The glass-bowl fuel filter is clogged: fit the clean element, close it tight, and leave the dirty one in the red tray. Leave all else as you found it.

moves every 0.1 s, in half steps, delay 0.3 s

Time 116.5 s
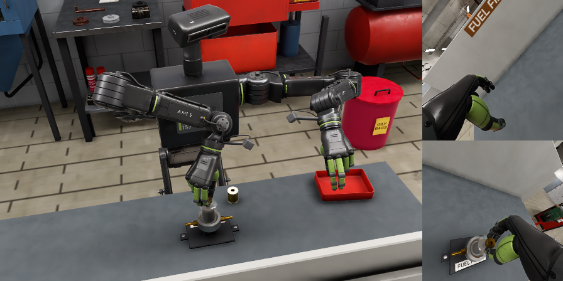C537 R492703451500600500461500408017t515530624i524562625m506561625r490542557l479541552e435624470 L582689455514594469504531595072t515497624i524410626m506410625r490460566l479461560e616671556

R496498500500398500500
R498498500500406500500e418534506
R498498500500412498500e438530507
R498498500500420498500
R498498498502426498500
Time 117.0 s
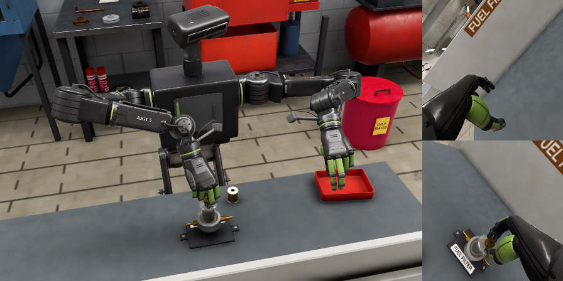C537 R492703451499600500556500417017t515530624i524562625m506561625r490543556l478542551e407631469 L581689455514594469504531595072t515497624i524410626m506410625r490460566l479461560e616672556

R498498500502426500500t500517495i499493498m500493497e474568481
R498496500500424500500e485594468
R498496500500422500500t500519494i499492497m500492496e501602464
R496498500500416500500t500520493i499491497m500491496
R498498502500406500500t500520494
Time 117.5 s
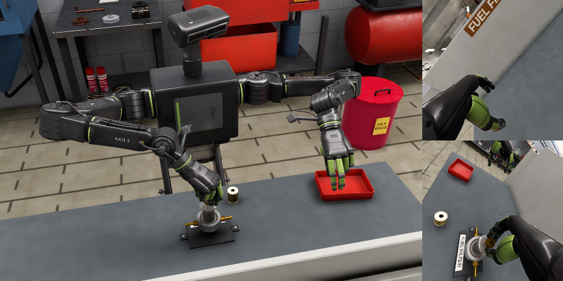C537 R492703451500600500597500476017t515529624i524562625m506561625r490543556l478542551e395643467 L581689455514594469504531595072t515497624i524410626m506410625r490460566l479461560e616672556

R498498502500396500500
R498498502500390500500e581528468
R496498502500388498500t500514496i498492498m500493497
R496498502500388500500t500513496e604506478
R496498502498388500500
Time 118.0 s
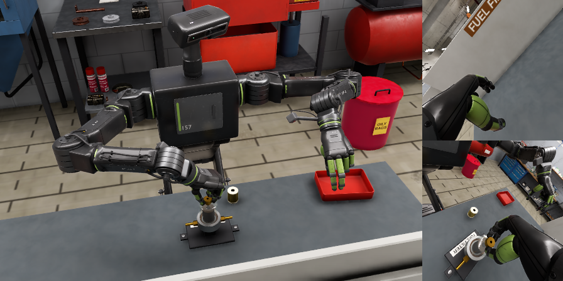C537 R492703450499600500582500557017t514531624i524563625m506562625r490543556l478542551e403663458 L582689455514594469504531595072t515497624i524410626m506410625r490460566l479461560e616672556

R496498502498386500500e604486494
R496500502500386500500e594452506
R496500502498388500500e584426516
R496500502498398500500t500508498i499496498m500495498e571420524
R496500502500420502500t500501500i500499500m500499500e553438525
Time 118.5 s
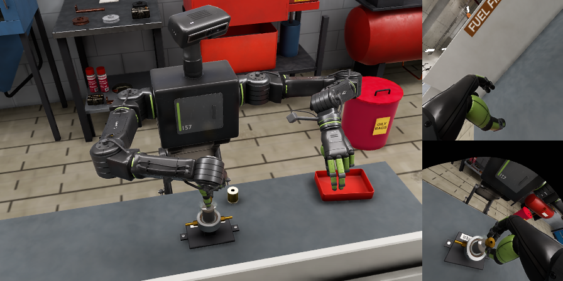C537 R492703450500600500491500600018t514530624i524563625m506562625r490543556l478542551e429664454 L582689455514594469504531595072t515497624i524410626m506410625r490460566l479461560e616672556

R496500502500456500500t500499500i500502500m500502500e530460517
R498500500500504500500t500497499i500505500m500504500
R496500500500546500500t500493500i500509500m500509500r500499501l500499501e484498498
R496500500500582500500t501493500m500509500r500499502
R498496502498604498500t501496500i500504500m500506500r500498506l500499504e438498493
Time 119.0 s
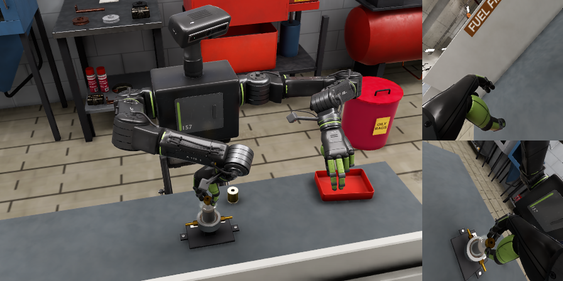C537 R492703451500600500431500572021t514528625i524564625m506563625r490543556l478542551e444647459 L582689455514594469504531595072t515497624i524410626m506410625r490460566l479461560e616672556

R498496502500610498500m500501500r500499505l501499503
R498496502500612500500l501499506e404514496
R498496502500612500500r500500502e392536496
R498496502500612498500r500500502l501499504
R498496502500612498500r500500502l500500502
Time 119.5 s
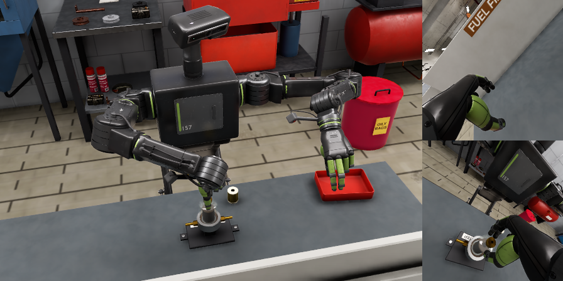C537 R492703450499600499508501600035t514522624i524572625m506572625r490541561l478540554e432647458 L581689455514594469504531595072t515497624i524410626m506410625r490460566l479461560e616672556

R498496502500612498500r500500502e411468536
R498496502498610498500r500500502l500500501
R498496502498604498500r500500502e451432549
R498498502498594498500
R500498502500586500500e515394558
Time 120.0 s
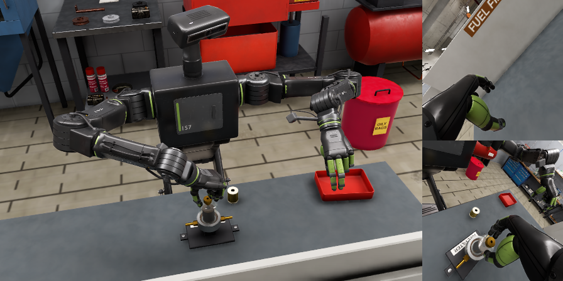C537 R492703450499600500590501544035t514522624i524572625m506571625r490541564l478539559e405648461 L581689455514594469504531595072t515497624i524410626m506410625r490460566l479461560e616672556

R500498502500574500500
R500498502498558498500
R498498502500544498500
R496498502500540500500
R496498500500540500500e571442552
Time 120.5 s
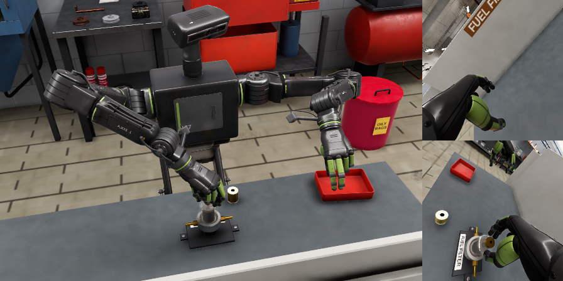C537 R492703450499600500594501467035t514522624i524572625m506571625r490541566l478539560e404624476 L582689455514594469504531595072t515497624i524410626m506410625r490460566l479461560e616672556

R498498502500542500500e551464537
R498498502500548500500e541478525
R498498500500554500500e532486513
R498498500500558498500e522498497
R500498502500562498500e518508484
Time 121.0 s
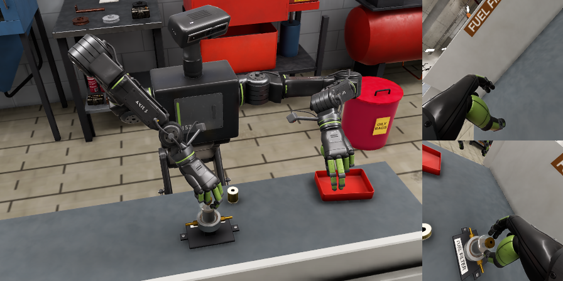C537 R492703450500600500575500434035t514522624i524572625m506571625r490541566l478539560e419607489 L582689455514594469504531595072t515497624i524410626m506410625r490460566l479461560e616672556

R500498502500580500500e527518469
R500498502500600500500e543532455
R498498502500610500500e553546443
R498500502500612500500e557560435
R498500504500612500500e559568435
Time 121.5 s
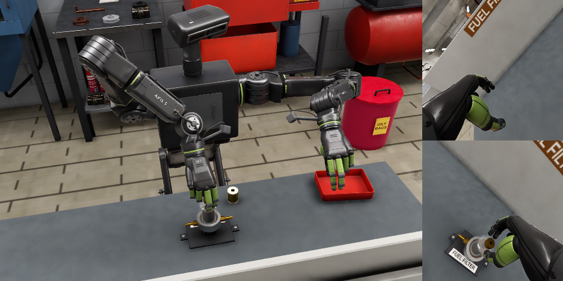C537 R492703450500600500520500402035t514522624i524572625m506571625r490541566l478539560e426607488 L581689455514594469504531595072t515497624i524410626m506410625r490460566l479461560e616672556

R496500504500612500500t501504500i500496500m500495500
R496500504502612500500
R498498504502608500500i500496500m500495500e558536485
R500498502500586500500t500503500i500496500m500495500e535540477
R498500500500560500500t500503500i500496500m500495500
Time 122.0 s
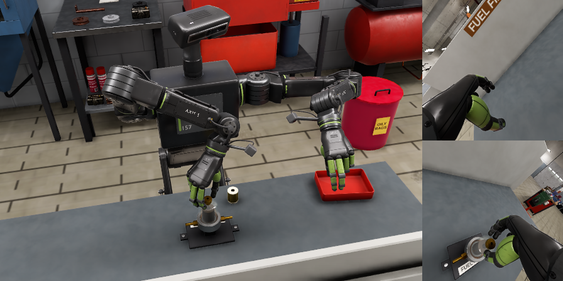C537 R492703450500600500426500433031t515524624i524570625m506569625r490541566l478539560e441621474 L582689455514594469504531595072t515497624i524410626m506410625r490460566l479461560e616672556

R496500500500532500500i500496500m500499500
Rt500503500i500496500
Rt500499500i500496500
Ri500495500m500501500
R498498502500496500500t500504499i499498499m500497499
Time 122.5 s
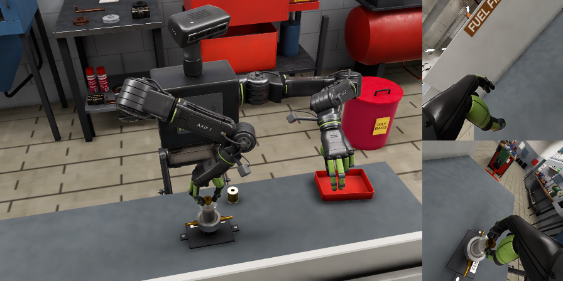C537 R492703450500600500401500486022t515527624i524564625m506564626r490541566l478539560e450628470 L581689455514594469504531595072t515497624i524410626m506410625r490460566l479461560e616671556

R498498502500478500500t501509498i499496498m500495498r500500497l501500498
R498498502500456498500
R498498502500426498500t500508498i499495498m500496498r500500497l501501497
R498498500500402500500t500510497i499494498m500495498r500500497l501500497
R496498500500390500500t500512497i499493498m500494498
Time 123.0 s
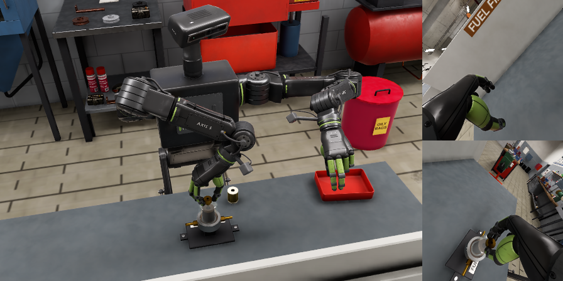C537 R492703450499600500403499475019t516529624i524563625m506563625r490541564l479539559e450628471 L582689455514594469504531595072t515497624i524410626m506410625r490460566l479461560e616671556

R496498500500388500500t501514496i499492498m499493498r500500497l500500498e418490498
R496496500500388500500t501516496r500501497l500500498
R496496500500390500500t501518494i499492497m499493497l500500498e398510496
R496498500500390498500m500493497r500501497l500501498
R496498500500390498500l500501498e388538497
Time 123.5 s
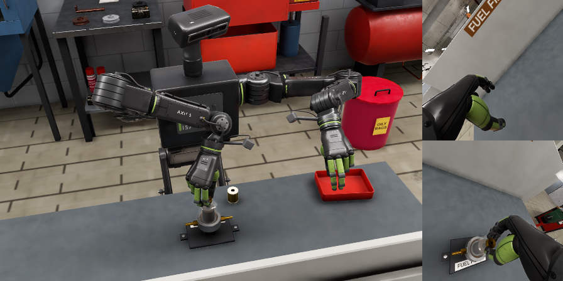C537 R493703450499600500463500407018t516529624i524562625m506562625r490540560l479539555e435624470 L582689455514594469504531595072t515497624i524410626m506410625r490460566l479461560e616672556

R496496498500398498500r500501498
R496496498500406500500e422534508
R496496498500414500500t499517495i498491497r500501499l500501499
R498496498500422498500e454536499
R498496498500426498500
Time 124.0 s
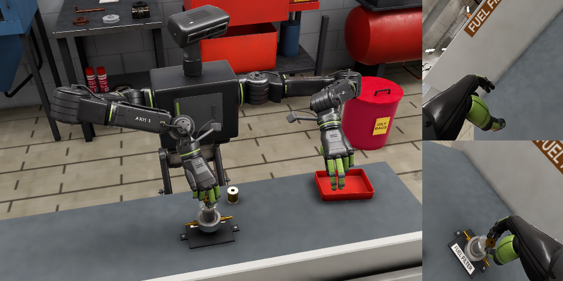C537 R492703451499600500558501419017t516530624i524562625m506562625r490542557l478540552e407632469 L581689455514594469504531595072t515497624i524410626m506410625r490460566l479461560e616672556

R496496498502426498500e474572479
R498496498502422498500e485602466
R496496498502420498500e505604464
R496496498502414500500
R498496498502406500500
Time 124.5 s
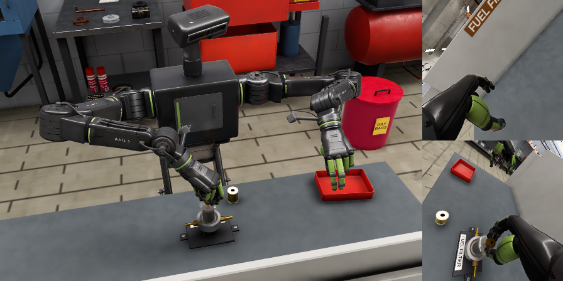C537 R492703451499600499596500472017t516530624i524562625m506562625r490542556l478541551e395644467 L582689455514594469504531595072t515497624i524410626m506410625r490460566l479461560e616672556

R498496498502398500500
R498496500502392500500e585524468
R498496500502388500500
R498496500502386500500
R498498502502386502500e612502485
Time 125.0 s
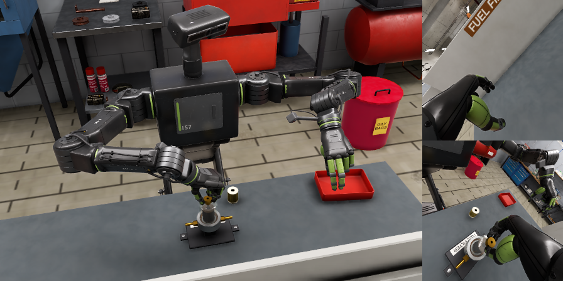C537 R492703450500600499580501560017t516531624i524563625m506563625r490542556l478541551e404663458 L582689455514594469504531595072t515497624i524410626m506410625r490460566l479461560e616672556

R498498502502388502500e606474496
R498498502500388502500e598446506
R498498504500388502500e584420520
R498498504500400502500t500508498i499495499m500495499e573418526
R498498502500424502500t500501500i500501500m500500501e553438525
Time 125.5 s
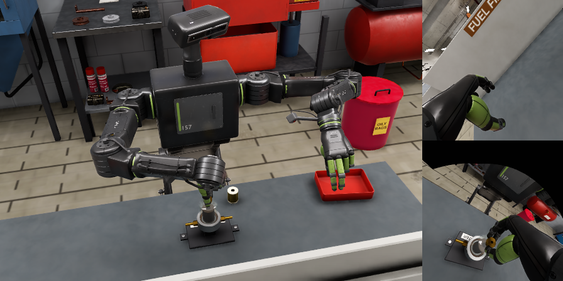C537 R492703450501600499488501599017t515531624i524563625m506563625r490542556l478541551e430663454 L582689455514594469504531595072t515497624i524410626m506410625r490460566l479461560e616672556

Rt500498500i500503500m500502500e528466515
R498498502500512502500t500496500i500504500m500504500
R496498502502556500500t499494500i500507500m500507499r500499502l500499501e482500496
R496498502500588500500t500494500m500507500r500497503l501497503
R498498502500606500500t500496500m500504500r500498506l501498505
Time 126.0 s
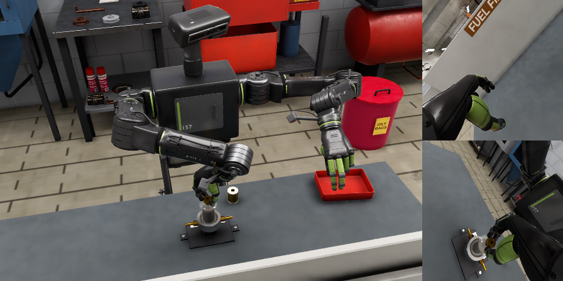C537 R492703450500600499431501573021t516529624i524565625m506565625r490542556l478541551e444647459 L582689455514594469504531595072t515497624i524410626m506410625r490460566l479461560e616672556

R498498502500612500500r500499504l501499503
R496496502500612500500r500500503l500500502e402528492
R496494502500612498500r500500502l500500502e392532498
R498496500500612498500r500500502
R498496500500612498500r500500502e403482528
